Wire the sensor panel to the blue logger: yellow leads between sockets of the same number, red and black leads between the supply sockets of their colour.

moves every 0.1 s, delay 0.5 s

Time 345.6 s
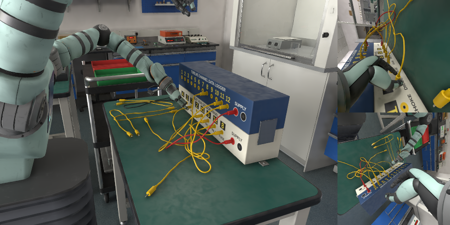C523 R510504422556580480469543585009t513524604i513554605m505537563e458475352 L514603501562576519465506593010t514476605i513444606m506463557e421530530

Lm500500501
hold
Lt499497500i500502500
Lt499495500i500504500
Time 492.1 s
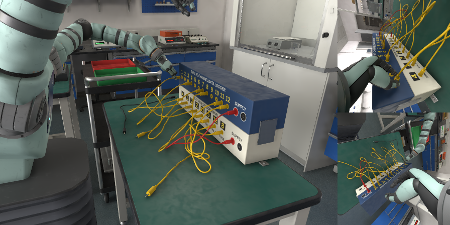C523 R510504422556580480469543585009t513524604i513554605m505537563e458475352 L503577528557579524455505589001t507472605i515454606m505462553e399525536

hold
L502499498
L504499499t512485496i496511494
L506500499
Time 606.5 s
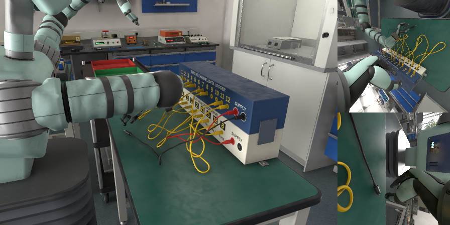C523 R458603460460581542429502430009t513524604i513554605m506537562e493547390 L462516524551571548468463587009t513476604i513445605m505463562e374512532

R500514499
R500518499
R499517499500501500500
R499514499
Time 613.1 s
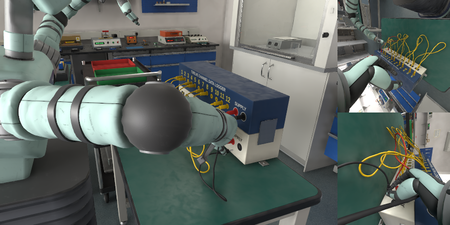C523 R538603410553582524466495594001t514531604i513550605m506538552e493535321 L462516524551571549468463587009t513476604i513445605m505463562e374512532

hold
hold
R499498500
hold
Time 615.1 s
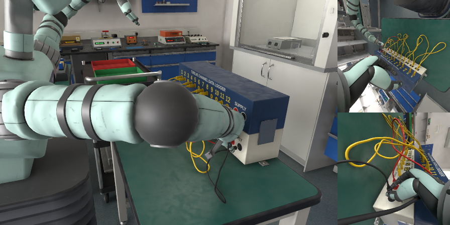C523 R544603414554581522470495595002t513530604i513550605m506537553e495536326 L462516524551571549468463587009t513476604i513445605m505463562e374512532

R501499500t500512495i502486495
R503499500t501514495i503485495m500501499
R504499501t501515495i503484494
R505499501t501516494i503483493
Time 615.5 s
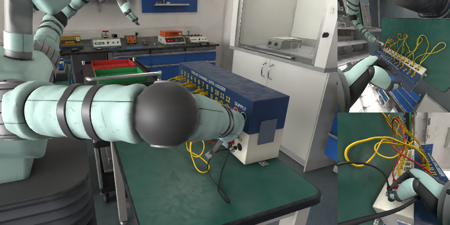C523 R544603414554581522470495595002t513530604i513551605m506537553e495536326 L462516524551571548468463587009t513476604i513445605m505463562e374512532

R505499501
R504499502
R504499502
R505499501
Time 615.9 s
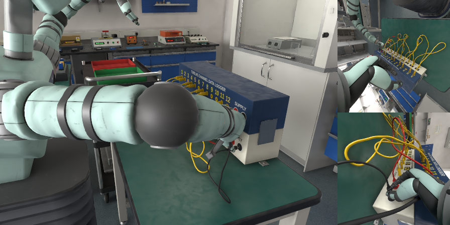C523 R545603414554581522469495595001t513530604i513550605m506538553e495537326 L462516524551571548468463587009t513476604i513445605m505463562e374512532

hold
hold
R500499500t500513495i502487495
R498499499t500505499i501495499
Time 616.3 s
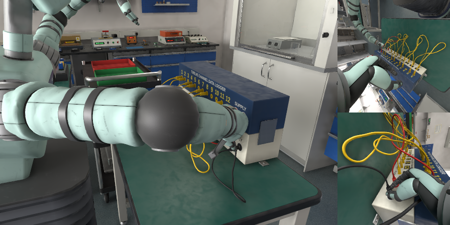C523 R546603415554581522469495595001t514530604i514550605m506538552e496538327 L462516524551571549468463587009t513476604i513445605m505463562e374512532

R498499499t501500500i500501500
Rt500499500
Rt500498500i499501500
Rt500498500i499502500
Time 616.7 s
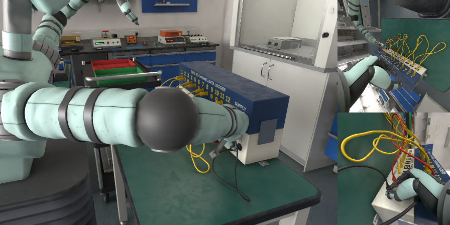C523 R547603415554581522469495595001t515530604i514549605m506538552e496539327 L462516524551571548468463587009t513476604i513445605m505463562e374512532

R497499499500501500500t500495500i500505500m500500501
R494499498500503500500i500505500m500500502
R492499498500504500500t499496500i500503500m500498506
R492499498500504499500m499498506
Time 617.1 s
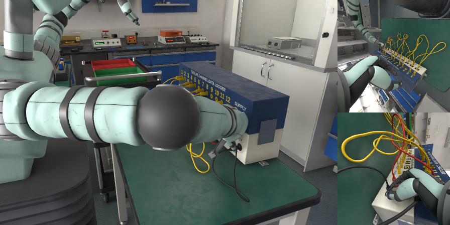C523 R546603415554581522469495595004t514529605i514551606m506538552e496538327 L463516524551571549468463587009t513476604i513445605m505463562e374512532

R492499499500504499500i499500500m499499506
R493499499500503500500m500500504
R496498498500502500500t499500500m500500502
Rm500500502
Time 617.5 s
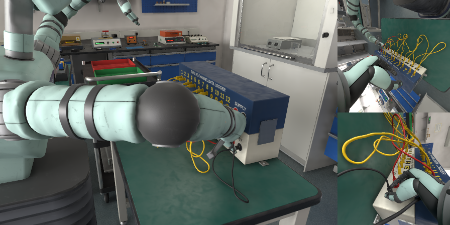C523 R545603414555581521472495596010t514524605i514556606m506538553e496535327 L463516524551571549468463587009t513476604i513445605m505463562e374512532

hold
hold
Rt500506500i500493500
hold
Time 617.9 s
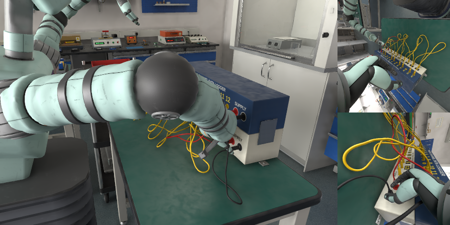C523 R543603414556581518477495597011t513523605i513557606m505536560e495527331 L462516524551571549468463587009t513476604i513445605m505463562e374512532

Rt500506500i501493500
Rt500505500i501493500
Rt500505500i501493500
Rt500505500i501493499
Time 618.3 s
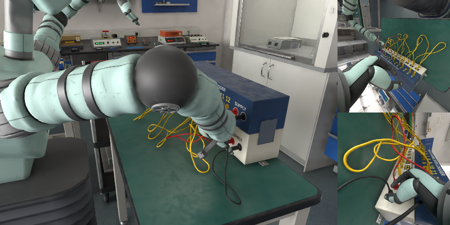C523 R543603413556581517478495597011t513523605i513557606m505536562e495525332 L462516524551571548468463587009t513476604i513445605m505463562e374512532

Rt500503500i501496499
Rt500507498i501491497
Rt501512496i502487495m500500498
Rt501515495i502485494m500500497
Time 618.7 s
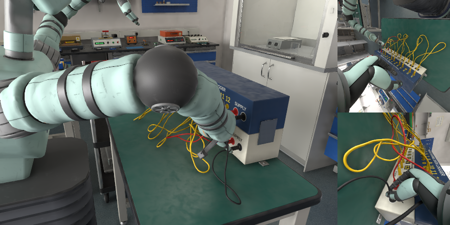C523 R543603414556581517478495597000t513530605i513548606m505536562e495525332 L462516524551571548468463587009t513476604i513445605m505463562e374512532

Rt501514495i502487495
Rt501515495i502487495m500500497
hold
Rt501511497i502489496m500500497
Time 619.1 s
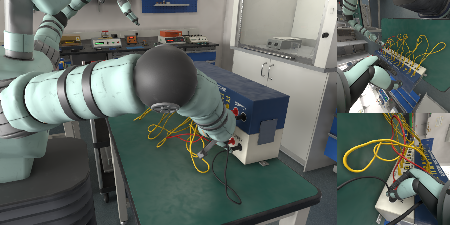C523 R542603414556581517478495597000t513530605i514545606m505536562e495525332 L462516524551571548468463587009t513476604i513445605m505463562e374512532

R500499500500500501500t501512496i502488495
R501498501499501502500t501511497i502489496m500500497
R503498501499501502500t501510497i502490497
R506498502t501511496i502489496m500501498
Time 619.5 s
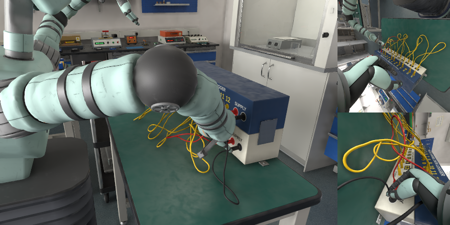C523 R542603414556581517478495597000t512531605i514544606m505536558e495525332 L462516524551571548468463587009t513476604i513445605m505463562e374512532

R508499502t501513496i502487495
R509499503i502486495m500501499
R509501502t500515495i502486494m500501499
hold
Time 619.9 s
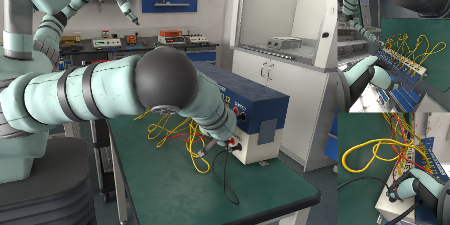C523 R543603414555582516478495598000t513531605i514544606m505536555e495526332 L462516524551571548468463587009t513476604i513445605m505463562e374512532

hold
R505501501
hold
hold
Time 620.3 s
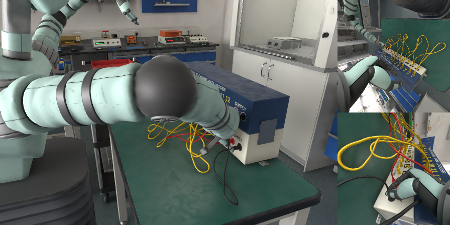C523 R544603415554582516478495598000t515530606i517544606m505538554e496529331 L462516524551571548468463587009t513476604i513445605m505463562e374512532

R502501500
R499501499
R497501498
R496500498
R496500498
hold
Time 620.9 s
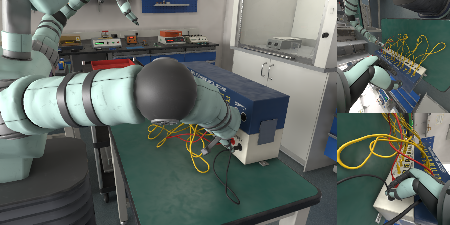C523 R545603415554583516479495598000t516530605i519544606m505538553e496530331 L462516524551571549468463587009t513476604i513445605m505463562e374512532

hold
hold
Ri498486494
Rt501509497i497490496m500499502
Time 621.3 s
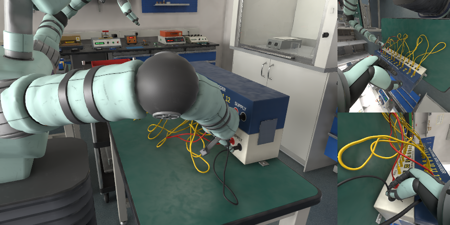C523 R544603414555582516479495598000t513531605i519544606m505538553e496527332 L463516524551571548468463587009t513476604i513445605m505463562e374512532

Rt501500499i496500499m500498506
Rt501494499i496508499m500500506
Rt502493499i498510499m500500505
Rt501494500i498510499m500500504
Rt500497500i498505500
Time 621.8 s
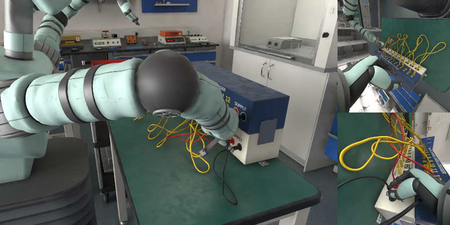C523 R544603414555582516479495598000t512531605i519544606m505538553e495527332 L462516524551571548468463587009t513476604i513445605m505463562e374512532

Ri499501500
Rm500500501
Ri500499500
hold
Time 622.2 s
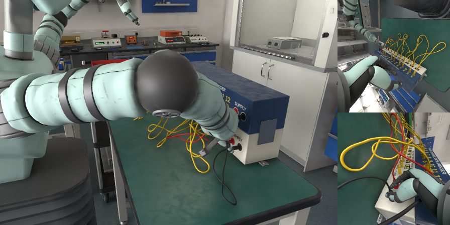C523 R544603414555582516479495598006t513526604i514552605m505537560e495527332 L462516524551571548468463587009t513476604i513445605m505463562e374512532

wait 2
R496495499
R493491498
R487486496
R482482494
R478477492
R476473492
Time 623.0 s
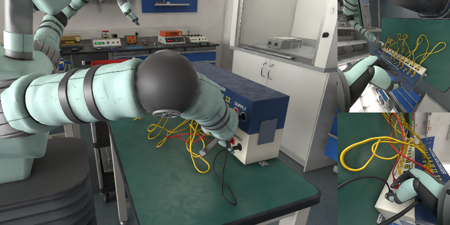C523 R543603414555582516479495598009t513524604i513554605m505537562e495527332 L462516524551571548468463587009t513476604i513445605m505463562e374512532

R479469493
R483466494
R487462494
R491459494e485496475
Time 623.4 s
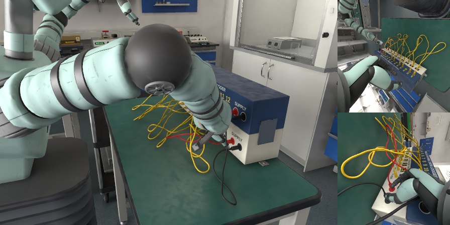C523 R538597412555582516478495598009t513524604i513554605m505537562e493518332 L462516524551571549468463587009t513476604i513445605m505463562e374512532

R492458491e486503473
R494458487499499500500e486506471
R494458482497498498500e487511470
R495459475495498497500e487514471
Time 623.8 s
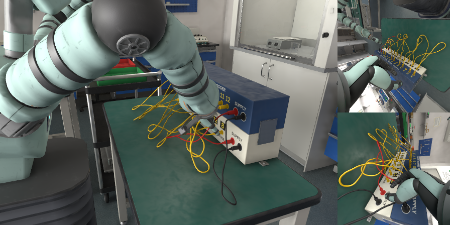C523 R530583409555582516479495598009t513524604i513554605m505537562e485505329 L462516524551571548468463587009t513476604i513445605m505463562e374512532

R496462469493498497500e485510475
R497463466491497496500e484506479
R497463465491497495500e485507482
R497464465492497495500
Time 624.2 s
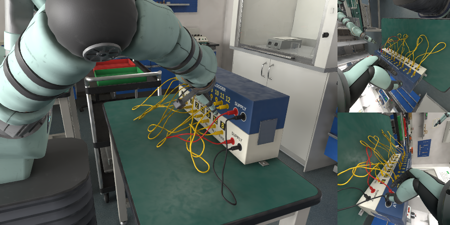C523 R527565405555582516477496597009t513524604i513554605m505537562e477504317 L462516524551571548468463587009t513476604i513445605m505463562e374513532

R497464465491497496500
R497463465491497496500
R496463465491497495500e494506492
R496464465491497495500
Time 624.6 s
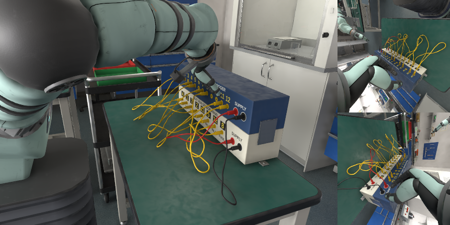C523 R525548391559580509474509596009t513524604i513554605m505537562e469508305 L462516524551571548468463587009t513476604i513445605m505463562e374512532

R498467468492497496500
R498470472493497496500
R498478479494498496500
R498485487
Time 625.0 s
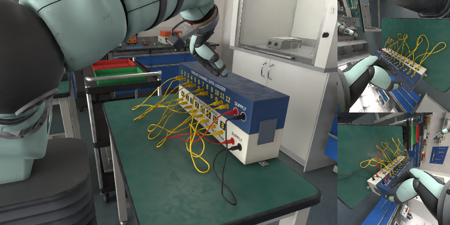C523 R523532375564576502470522593009t513524604i513554605m505537562e463511298 L462516524551571548468463587009t513476604i513445605m505463562e374513532

R499492494498500499500
hold
hold
hold
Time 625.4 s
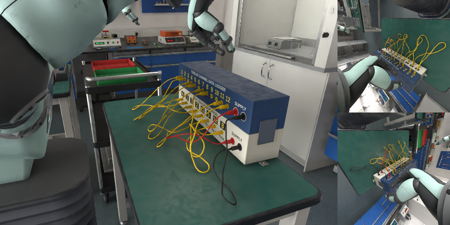C523 R522519362569572497468534588009t513524604i513554605m505537562e460513296 L462516524551571549468463587009t513476604i513445605m505463562e374513532

R499504505501500501500
R500510511503501502500
R500518519505502503500
R501526526506502503500
